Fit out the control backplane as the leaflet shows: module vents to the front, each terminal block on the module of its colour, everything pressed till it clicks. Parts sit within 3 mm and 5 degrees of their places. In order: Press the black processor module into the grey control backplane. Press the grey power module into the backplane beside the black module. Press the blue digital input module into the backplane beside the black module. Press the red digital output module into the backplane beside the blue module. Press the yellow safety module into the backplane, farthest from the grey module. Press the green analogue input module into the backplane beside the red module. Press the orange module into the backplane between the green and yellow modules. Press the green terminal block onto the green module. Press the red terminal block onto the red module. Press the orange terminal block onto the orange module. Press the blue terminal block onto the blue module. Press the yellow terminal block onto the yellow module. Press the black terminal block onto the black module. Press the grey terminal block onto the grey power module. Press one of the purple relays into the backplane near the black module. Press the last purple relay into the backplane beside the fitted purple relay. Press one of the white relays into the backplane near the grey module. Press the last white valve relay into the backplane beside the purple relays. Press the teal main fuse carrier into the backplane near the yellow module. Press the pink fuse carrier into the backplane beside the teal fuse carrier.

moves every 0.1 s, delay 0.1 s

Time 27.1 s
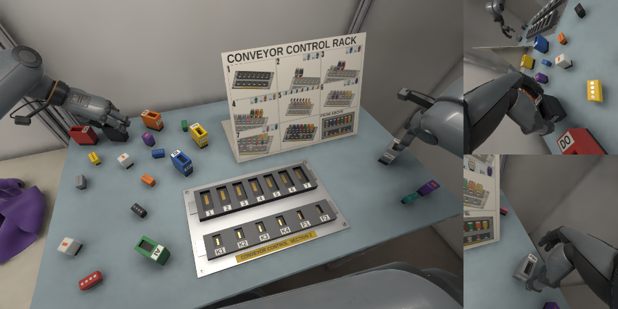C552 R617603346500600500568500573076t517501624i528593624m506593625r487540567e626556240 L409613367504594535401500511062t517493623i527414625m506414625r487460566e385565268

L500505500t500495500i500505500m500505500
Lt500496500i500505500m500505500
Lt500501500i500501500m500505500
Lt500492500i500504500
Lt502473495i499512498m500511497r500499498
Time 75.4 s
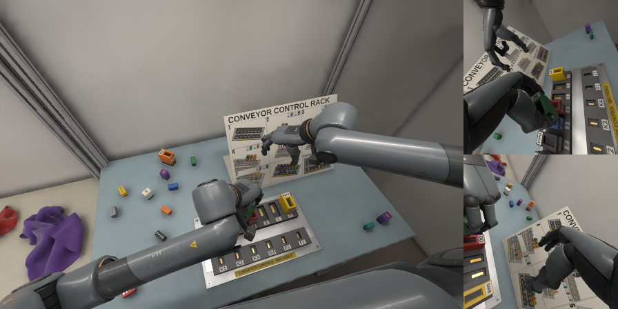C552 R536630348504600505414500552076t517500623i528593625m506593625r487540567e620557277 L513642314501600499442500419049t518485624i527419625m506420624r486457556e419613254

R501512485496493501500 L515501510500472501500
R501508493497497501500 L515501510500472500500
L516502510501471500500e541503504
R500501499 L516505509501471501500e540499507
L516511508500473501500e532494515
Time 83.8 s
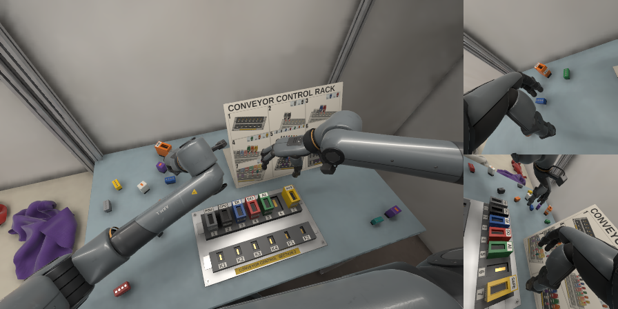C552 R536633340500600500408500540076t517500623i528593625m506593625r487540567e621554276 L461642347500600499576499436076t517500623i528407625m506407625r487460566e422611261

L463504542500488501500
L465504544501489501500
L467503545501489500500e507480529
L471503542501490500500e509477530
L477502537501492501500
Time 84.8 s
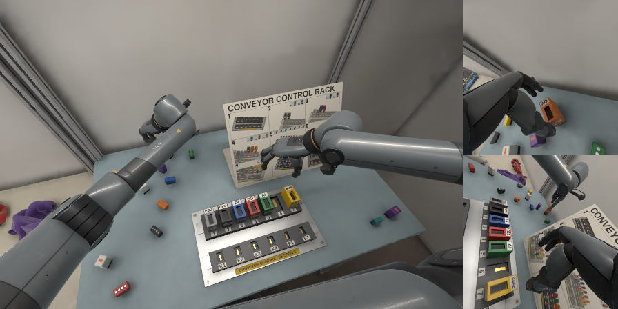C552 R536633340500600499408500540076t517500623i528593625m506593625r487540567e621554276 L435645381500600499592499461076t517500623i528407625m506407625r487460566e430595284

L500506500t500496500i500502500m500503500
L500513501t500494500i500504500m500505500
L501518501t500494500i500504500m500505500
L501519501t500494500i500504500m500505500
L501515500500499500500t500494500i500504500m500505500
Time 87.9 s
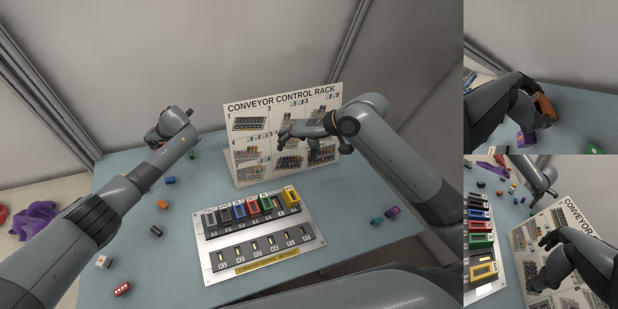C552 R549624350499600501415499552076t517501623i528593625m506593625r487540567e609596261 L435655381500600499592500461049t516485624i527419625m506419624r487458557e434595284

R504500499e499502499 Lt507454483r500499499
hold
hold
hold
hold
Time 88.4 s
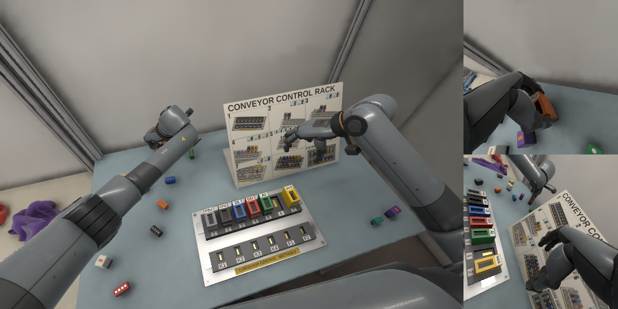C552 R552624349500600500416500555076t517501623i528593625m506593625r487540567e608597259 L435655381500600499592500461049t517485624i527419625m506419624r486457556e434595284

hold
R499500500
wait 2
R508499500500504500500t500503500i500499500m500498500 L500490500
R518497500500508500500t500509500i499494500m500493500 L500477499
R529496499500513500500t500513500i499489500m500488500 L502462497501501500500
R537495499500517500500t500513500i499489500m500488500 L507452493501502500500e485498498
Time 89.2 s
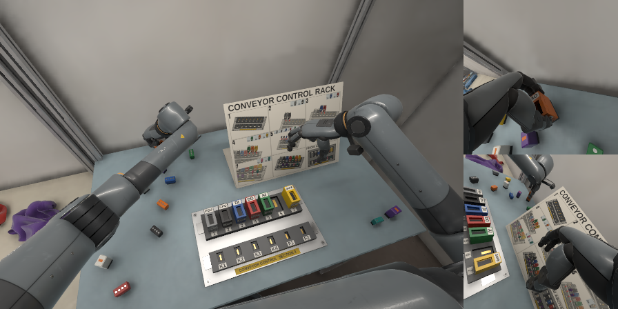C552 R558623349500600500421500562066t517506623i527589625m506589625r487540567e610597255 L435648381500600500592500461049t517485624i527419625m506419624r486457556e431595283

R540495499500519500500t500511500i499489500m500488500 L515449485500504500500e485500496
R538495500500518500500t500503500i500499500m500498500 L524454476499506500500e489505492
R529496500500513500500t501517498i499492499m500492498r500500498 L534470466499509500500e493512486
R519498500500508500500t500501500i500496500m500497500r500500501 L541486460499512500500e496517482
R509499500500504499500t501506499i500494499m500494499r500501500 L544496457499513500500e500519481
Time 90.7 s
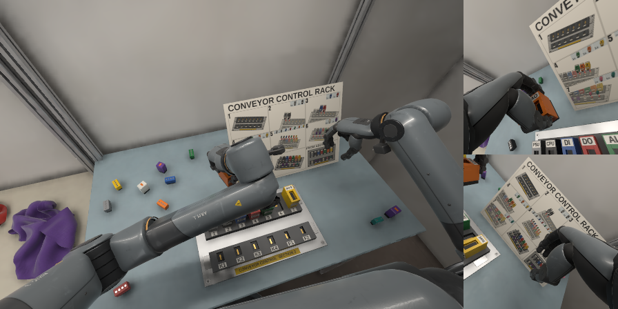C552 R578621350500600500445500583037t517520624i526574624m506574625r487540567e610597247 L501626333500600501554501416049t517485624i527419625m506419624r486457556e439609271

L561501487500514499500e527485517
L558510488500513499500e519476526
L551523490500512499500e515471528
L536535493500509499500e509474523
L521541496499505499500e505481516
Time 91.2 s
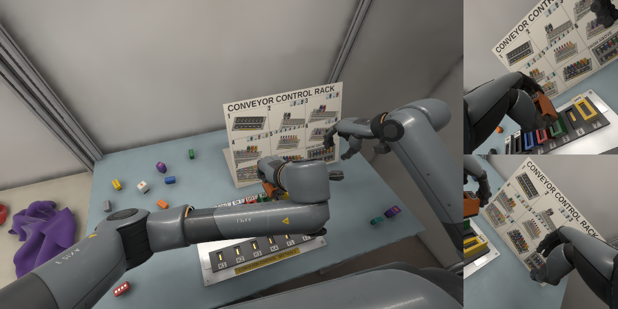C552 R577621350500600500445500583037t517520624i526574624m506574625r487540567e610597247 L532632326499600501531501405049t517485624i527419625m506419624r486457556e452599281

L509535498e502486511
L502524500e499490508
L499512500e497495504
L499504500500500499500e497498502
L499500500e498499500
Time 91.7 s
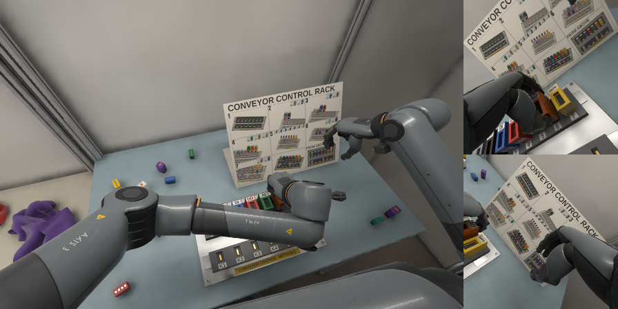C552 R578621349500600500445500583037t517520624i526574624m506574625r487540567e610597247 L538647325499600500527500404049t517485624i527419625m506419624r486457556e454592287

hold
hold
hold
L499501501e501495504
L499502501e501492506
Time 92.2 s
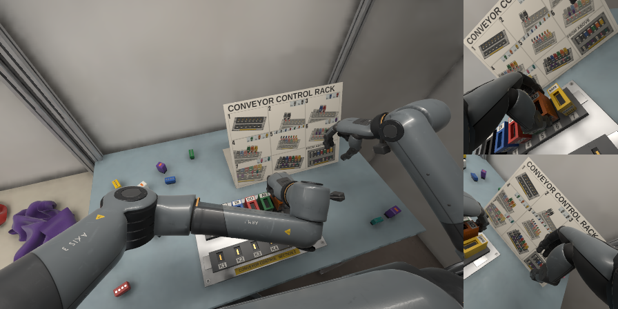C552 R578621350500600500445500583037t517520624i526574624m506574625r487540567e610597247 L538648325500600500527500404049t517485624i527419625m506419624r486457556e454592287

L499503500500500501500e502493506
L500504499e502493505
L500503499e502494504
L500502500e500496502
hold
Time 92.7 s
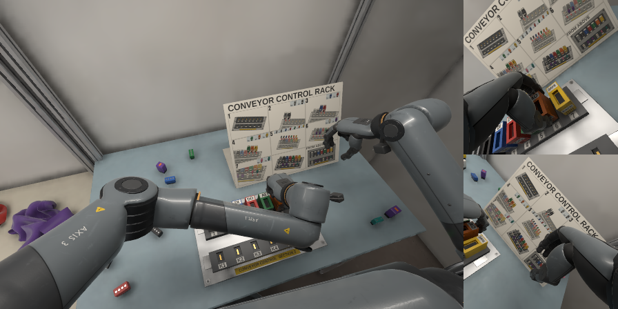C552 R578621350500600500445500583037t517520624i526574624m506574625r487540567e610597247 L537649325499600500527500404049t517485624i527419625m506419624r486457556e454588290

hold
L500504500
L500508500e501497502
L500510500e502494503
L499511500e502495502
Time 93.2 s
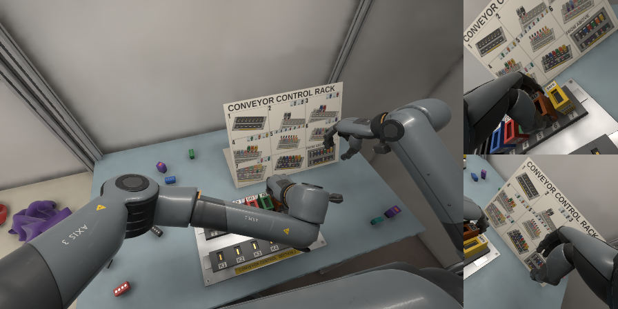C552 R578621350500600500445500583037t517520624i526574624m506574625r487540567e610597247 L538650326499600500527501404049t517485624i527419625m506420624r486457556e455587291

L499514499e501500500
L499515499e501503498
L499512499t505454483m500524493
hold
hold
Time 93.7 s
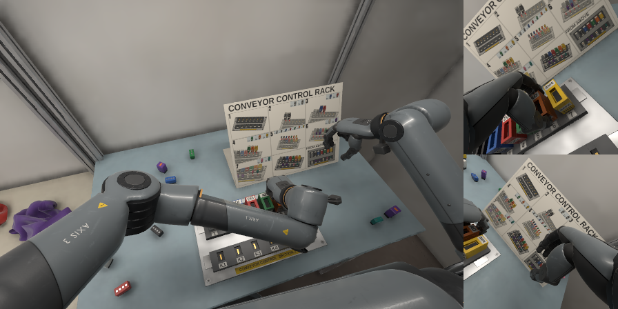C552 R578621350500600500445500583037t517520624i526574624m506574625r487540567e611597248 L538652326499600501527501404049t517485623i527419625m506419624r486457556e456585292

hold
L499507500499500500500t502475495i499512499m500513498
L499502500t501500500i500500501m500501500
L500500500t500501500i500499500m500499500
L500498499t500501500i500499500m500499500
L500489499t500501500i500498500m500498500
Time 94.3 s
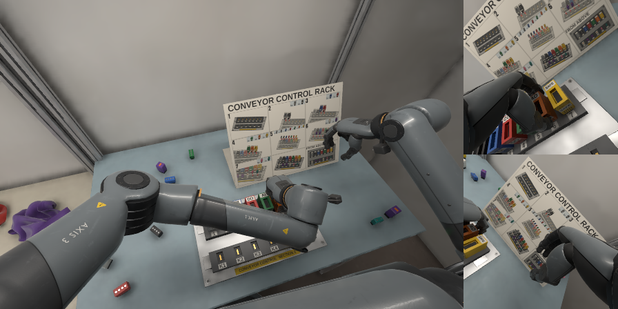C552 R578621349500600500445500583037t517520624i526574624m506574625r487540567e610597247 L538652325499600500527500404054t517488623i527417625m506418624r486457556e455585291

L500478500t500501500i500498500m500498500e498484509
L500465500t500510500i501492500m500492500r500501504e498466518
L499454501t500511500i501490500m500489500r500503506e496461518
L497446503500501500500t500507500i501494500m500493500r500502507e492469513
L495442504500503500500i500500499m500499500r500501506e489474510
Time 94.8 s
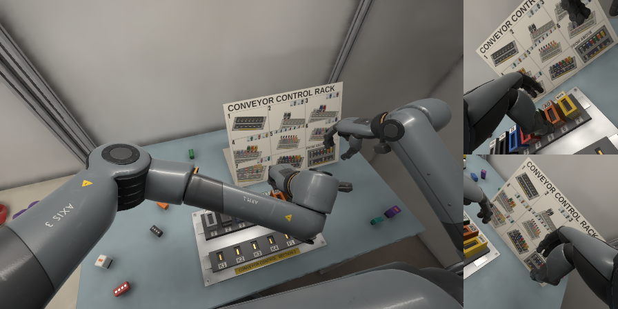C552 R577621350500600500445500583037t517520624i526574624m506574625r487540567e610597247 L537631326500600500527500404074t517498624i528407625m506407624r487460562e452571298

L491442507499505501500t500499500i500503500m500503500r500500504
L487444512500508501500i500502500r500500503e480482506
L480451520500514500500
L471462528500519500500
L464478535500523500500
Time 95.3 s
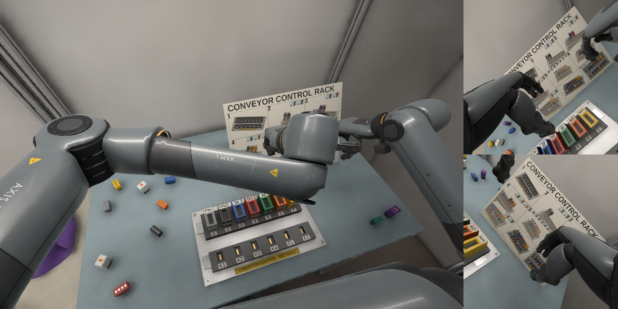C552 R577621350500600500445500583037t517520624i526574624m506574625r487540567e610597247 L530605333500600500509500400071t517497624i528410625m506410624r487460566e442562301

L459492538500526500500
L454499535500528500500
L451501529500529500500
L449501520500528500500e447492475
L446501512500528500500e451489472
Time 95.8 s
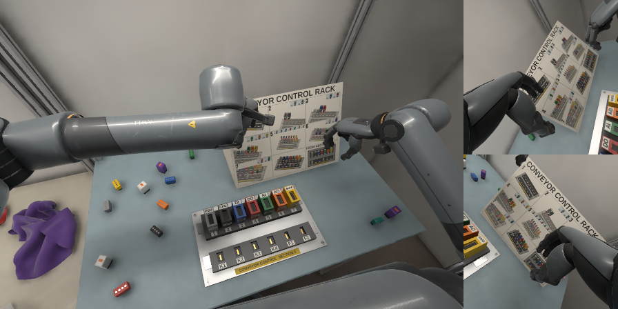C552 R578621349500600500445500583037t517520624i526574624m506574625r487540567e610597247 L506601351499600500459500409071t517497624i527410625m506410624r487460567e414557295

L443501503500527500500e455488469
L442501496500526500500
L442501489499525500500
L442501484499524500500
L443502481499523500500
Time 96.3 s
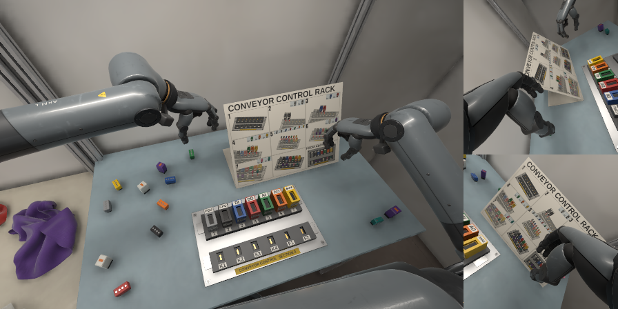C552 R578621350500600500445500583037t517520624i526574624m506574625r487540567e610597247 L475601350500600501421501439071t517497624i527410625m506410624r487460567e390551277

L444504480499523501500
L448513481498521501500
L453525482498519501500
L467536487498514500500
L480541492498508500500
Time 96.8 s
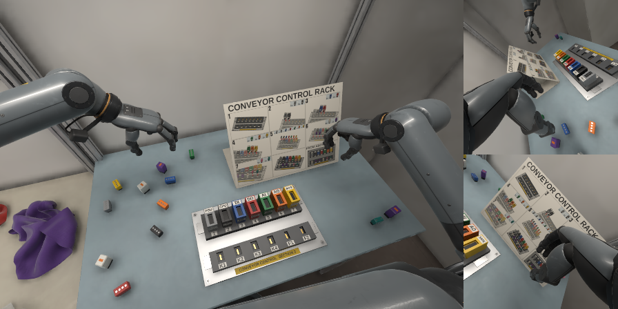C552 R578621350500600500445500583037t517520624i526574624m506574625r487540567e610597247 L446611340501600502403501475071t517497624i527410625m506410624r487460567e378551259

L492535496498504501500
L498523499e502507503
L500511499e501501502
L500503499
hold
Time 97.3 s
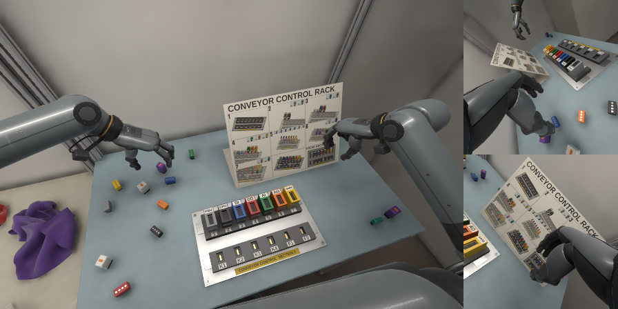C552 R578622350500600500445500583037t517520624i526574624m506574625r487540567e610597247 L444622339500600500402500478071t517497624i527410625m506410624r487460567e378555259

hold
hold
R500505500e500507501 L500505500e500505500
R500514500e500515501 L500514500e500514500
R500520500e500521500 L500521500e500521500
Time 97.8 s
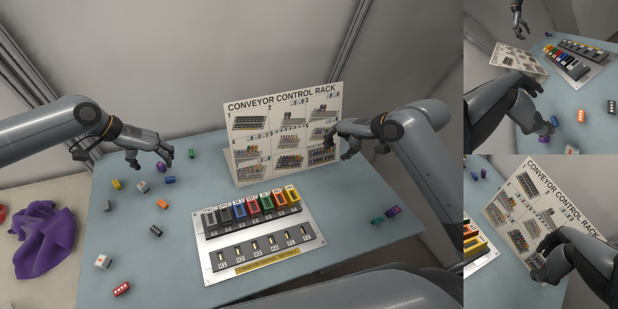C552 R578621350500600500445500583037t517520624i526574624m506574625r487540567e610597247 L444622339500600500402500478071t517497624i527410625m506410624r487460567e378555260

R500523500e500522500 L500522501e500523500
R500521500e500522500 L500521500e500522500
R500515500e500517501 L500515500e500516499
R500506500 L500507500
R500501500
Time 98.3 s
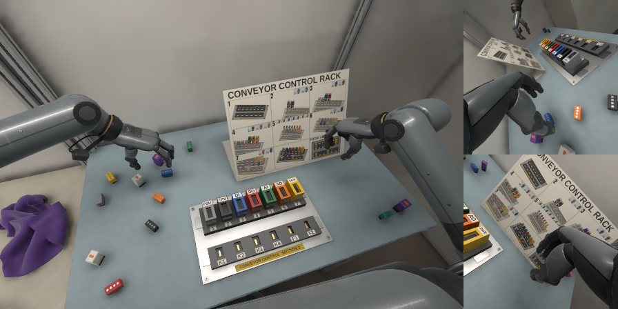C552 R578621349500600500445500583037t517520624i526574624m506574625r487540567e610597247 L444621339500600500402500478071t517497624i527410625m506410624r487460567e379555260

L500500499
hold
hold
L504504509t500497500i500502500m500503500
L509508520t500491500i499507500m500508500
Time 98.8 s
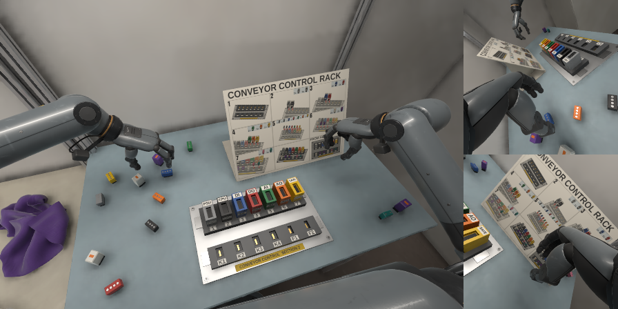C552 R578621350500600500445500583037t517520624i526574624m506574625r487540567e610597247 L444622340500600500402500478069t517496624i527411625m506410624r487460567e379556261

L514513533t500488500i499511500m500512500
L518517544t500488500i499511500m500512500
L521521551501500500500t500497500i500501500m500501500
L522522552t501483497i499508499m500508498r500500498
L521520550t500499500i500505500m500503500r500500501e548513539
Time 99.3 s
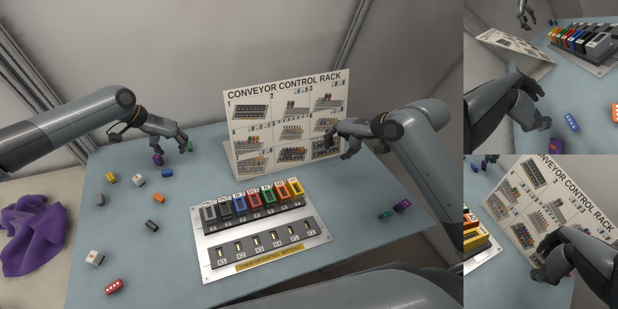C552 R578621350500600500445500583037t517520624i526574624m506574625r487540567e610597247 L453630361500600499402500479047t517484624i526421625m506422624r487460567e391564276

L519517545501500500500t500499500i500502500m500501500r500500501e551508535
L514512533t501486498i499509499m500508499r500500499
L509508521t500501501i500501500m500500501r500500499
L503504510t500504501i500499500r500500501
L501501503r500500501
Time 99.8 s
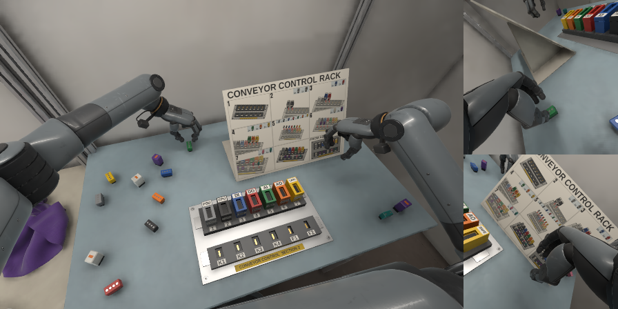C552 R577621350500600500445500583037t517520624i526574624m506574625r487540567e610597247 L461637379500600500402500479029t517474623i526429624m506428624r487460566e415569293

Lm500499500
hold
L499501500t500495500i500503500m500504500
L500506500t500493500i500505500m500505500
L500512500m500505500
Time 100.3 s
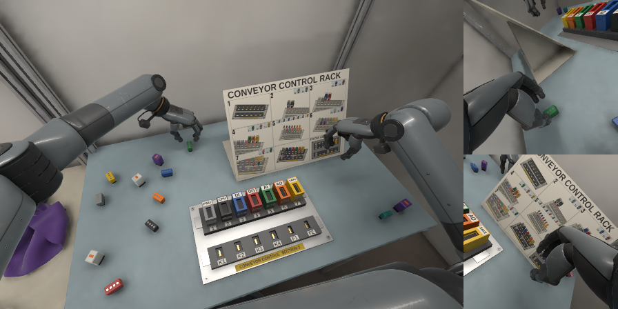C552 R578621350500600500445500583037t517520624i526574624m506574625r487540567e610597247 L461638379500600500402500479034t517478624i526428625m506428625r487460567e416569293

L500517500501500499500t500494500i500505500m500506500
L499518501t500495500i500505500m500506500
L500515501t500495500i500505500m500506500
L500510501t500495500i500505500m500506500
L500505500t500495500i500505500m500506500
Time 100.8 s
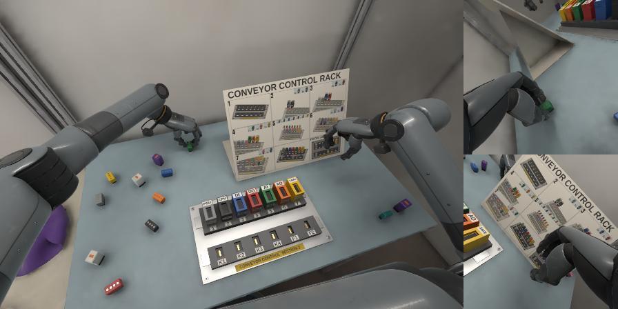C552 R578621350500600500445500583037t517520624i526574624m506574625r487540567e610597247 L461647380501600501402501479016t517469624i525436625m506437625r487460567e421573294

Lt500499499i500501500m500501499
Lt502482493i499507497m500507496r500500498
Lt504466484i499515494m500515492r500500497
Lt506457477i498522491m500521489r500500497
Li498522491r500500497
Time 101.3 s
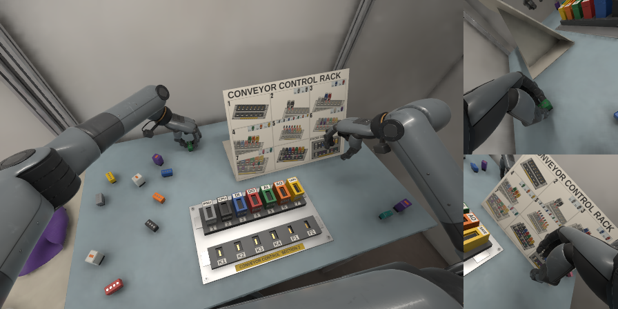C552 R578621350500600500445500583037t517520624i526574624m506574625r487540567e610597247 L461647380501600501402501479012t517466623i525437624m506439624r487460564e422573294

Lt506460478r500500497
Lr500500497
Lt507460478m500522488r500500497
hold
L500498500r500499497
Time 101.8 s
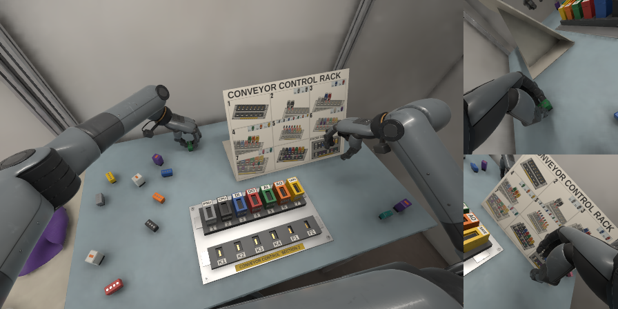C552 R578621350500600500445500583037t517520624i526574624m506574625r487540567e610597247 L461647380501600501402501479011t516466623i525437624m506438625r487460560e422573294

L500489500
L500478499
L502464496r500499499e476482495
L506455490
L513456476500500499500
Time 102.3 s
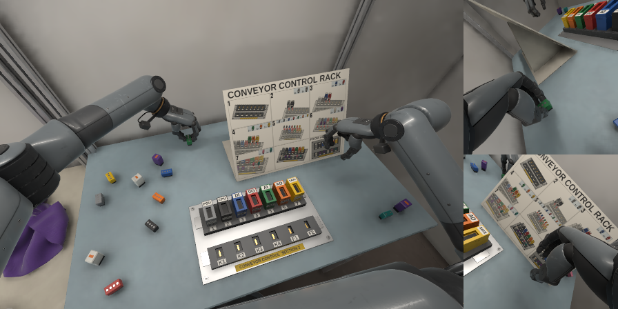C552 R578621350500600500445500583037t517520624i526574624m506574625r487540567e610597247 L462635379501600502402501478011t516466623i525437624m506438625r487458557e415569293

L520464463
L526478454e467487480
L530492449e473491480
L533499448500500499500e480495484
L535500450e486496488
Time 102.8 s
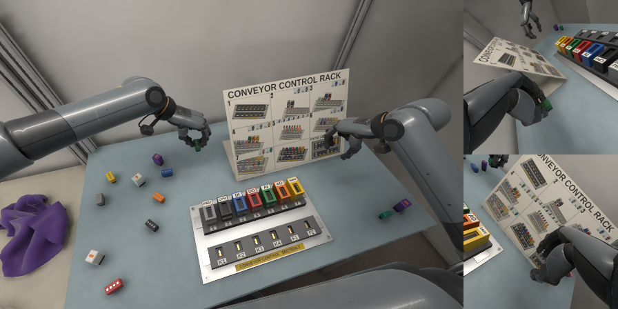C552 R578621350500600500445500583037t517520624i526574624m506574625r487540567e610597247 L475622356501600502402502478011t516466623i525437624m506438625r487458557e397561284

L539500452499500499500
L542499455
L547499460499500499500
L551499466
L554500473500500499500
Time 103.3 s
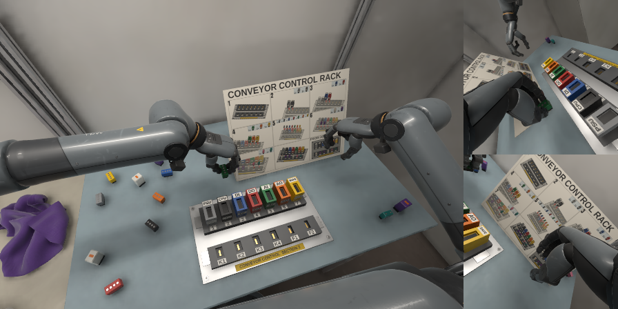C552 R578621350500600500445500583037t517520624i526574624m506574625r487540567e610597247 L500622331502600501403502478011t516466623i525437624m506438625r487458557e397562283

L555500478500500498500
L552502481
L546505484e531512515
L531509489
L516510495
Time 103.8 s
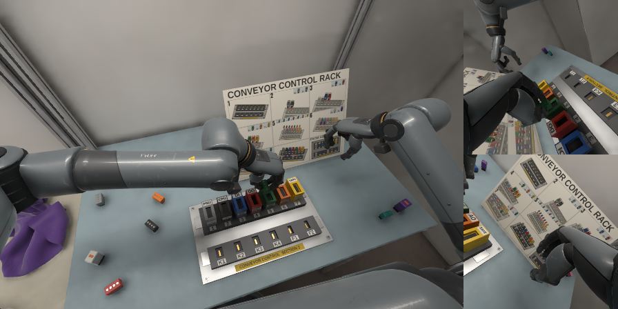C552 R577621350500600500445500583037t517520624i526574624m506574625r487540567e610597247 L525625321503600501402503478011t516466623i525437624m506438625r487458557e413570292

L506508498
hold
L499500500
Lt508460478i498522490r500499499
hold
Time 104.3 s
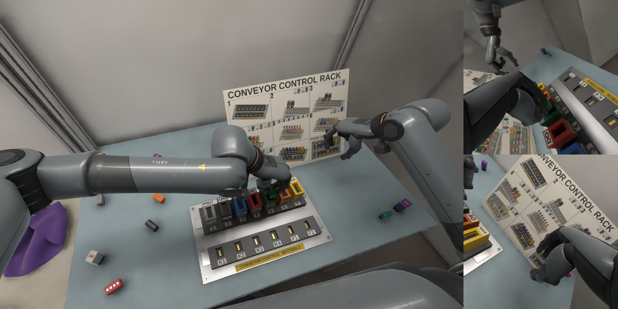C552 R578621350500600500445500583037t517520624i526574624m506574625r487540567e610597247 L527627320503600501403504478011t516466623i525437624m506438624r487458557e415571292

L499501500501500499500
L498503499
L498504499
L499504500
L500504500
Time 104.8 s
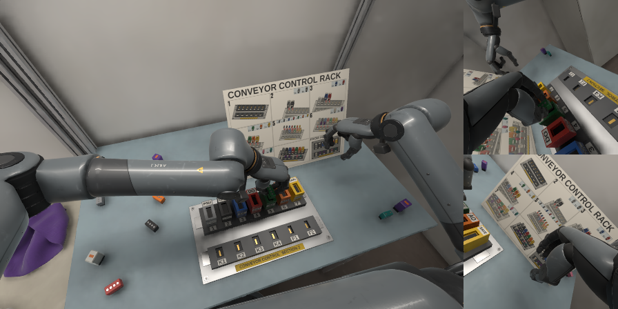C552 R578621350500600500445500583037t517520624i526574624m506574625r487540567e610597247 L527628320504600502403505478011t517466623i525437624m506439624r486457556e414572291

L500504500
L500504500
L500504500
L499503500
hold
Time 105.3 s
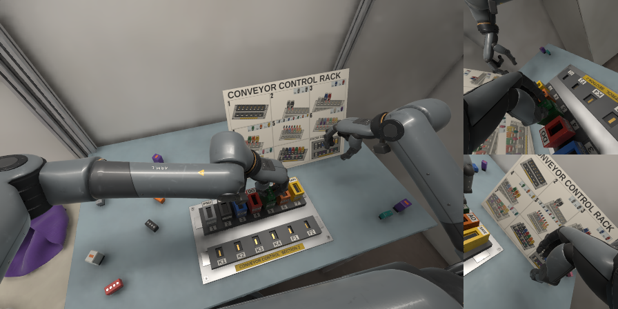C552 R578621350500600500445500583037t517520624i526574624m506574625r487540567e610597247 L527630320504600502403505478011t517466623i525437624m506439624r486457556e414573291

hold
L499503500
L499506499
L499507499
L499508499500501500500
L499511499
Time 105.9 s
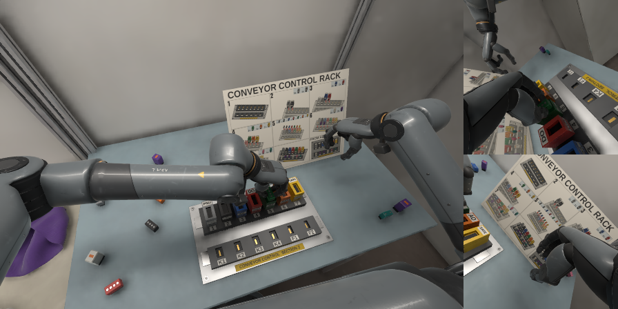C552 R578621350500600500445500583037t517520624i526574624m506574625r487540567e610597247 L527631320505600502403505478011t517466623i525438624m506439624r486457556e414574291

L499513499
Lt506460477i498521491m500521489
hold
hold
L499505500t503478491i499511496m500511495
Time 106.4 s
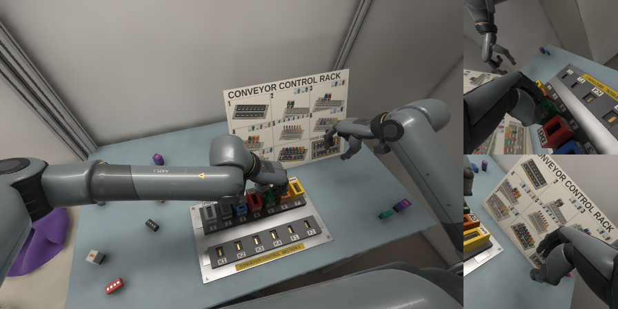C552 R578621350500600500445500583037t517520624i526574624m506574625r487540567e610597248 L527632321505600503402506479011t516465622i525437624m506439624r486457556e415575291

L500500500t500500501i500501500m500501500
L502498501t500501500i500499500m500499500
L502495501t500501500i500499500
L499488501500499500500t500500499i500498500m500498500
L494481503500498500500t500501500i500497500m500498500
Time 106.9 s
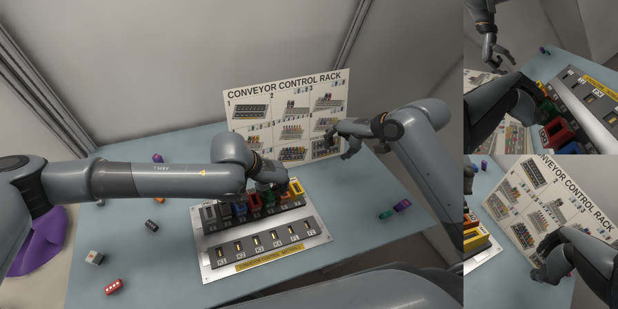C552 R578621350500600500445500583037t517520624i526574624m506574625r487540567e610597247 L527629320504600502403505478016t517469623i525435624m506437624r486457556e415573291

L477483510500496500500t500509500i501491500m500492500r500502504
L459488517500493501500t500512500i501490500m500490500r500501505
L447494522499491501500t500510500i501494500r500501505
L442497523499491501500r500501506e464483479
L441499521500491501500
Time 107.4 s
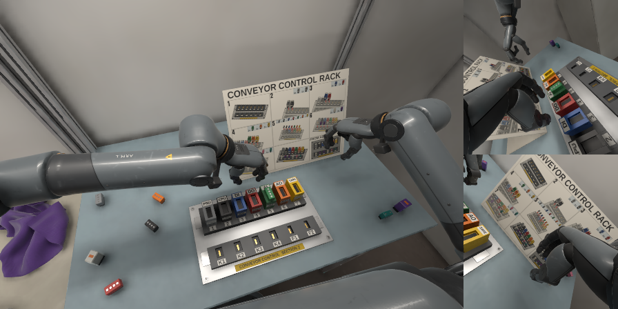C552 R578621350500600500445500583037t517520624i526574624m506574625r487540567e610597247 L508623328503600502406504467037t517480623i526426624m506426625r487458561e403568286

L442499519500490501500r500501504
L441499514499490501500
L439499509499490501500
L438499505499490501500
L437499503499491501500
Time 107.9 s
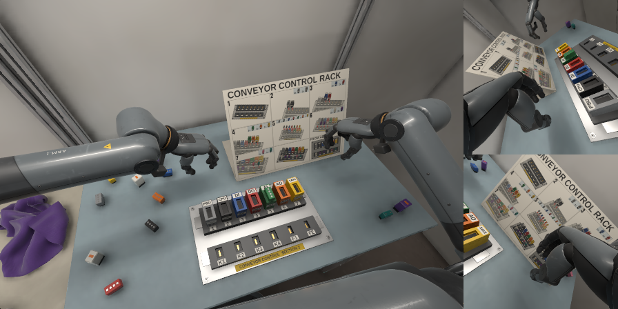C552 R578621350500600500445500583037t517520624i526574624m506574625r487540567e610597247 L472622337502600502414503448039t516481623i526426624m506426625r487460566e382558266

L438499501499491501500e481478467
L439499499499490501500
L438498497499490501500
L439499496499491501500
L443499495499492501500
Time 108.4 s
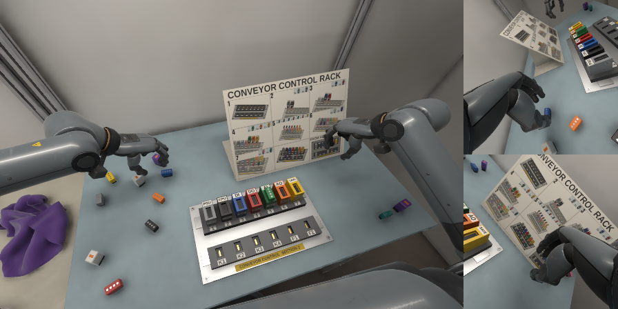C552 R578621350500600500445500583037t517520624i526574624m506574625r487540567e610597247 L441621336501600501424502435039t516481623i526426624m506426625r487460566e375549251

L449499495499493501500
L462499496499494501500
L475499497499496501500
L489500499
L497500500
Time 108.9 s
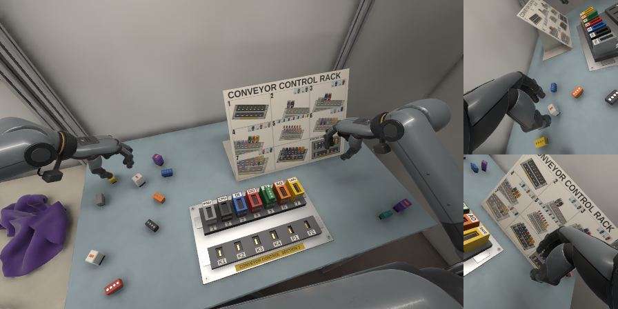C552 R578621350500600500445500583037t517520624i526574624m506574625r487540567e610597247 L420621334500600501431500427039t516481623i526426624m506426625r487460566e373543239

hold
hold
B496500500
B485500500
B470500500
B456500500
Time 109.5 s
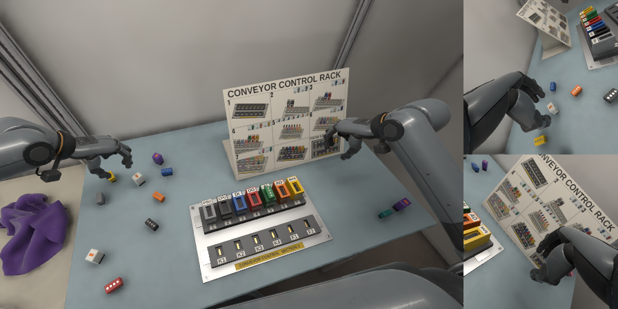C552 R578622349500600499445501583037t517520624i526574624m506574625r487540567e611597243 L420622333500600500431500427039t516481623i526426624m506426625r487460566e373542234

B448500499
B447500499
B452500499
B461500500
B476500500
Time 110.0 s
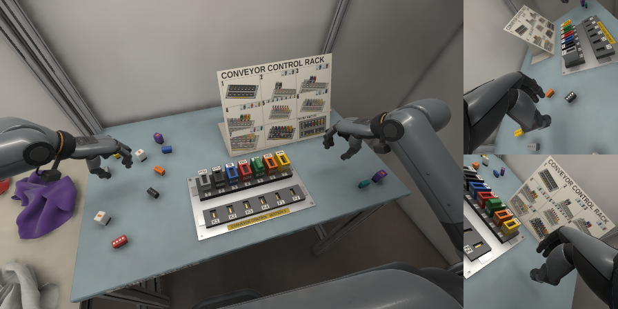C552 R577621350500600500445500583037t517520624i526574624m506574625r487540567e610597249 L419620335500600501431500427039t516481623i526426624m506426625r487460566e372543240

hold
hold
hold
hold
hold
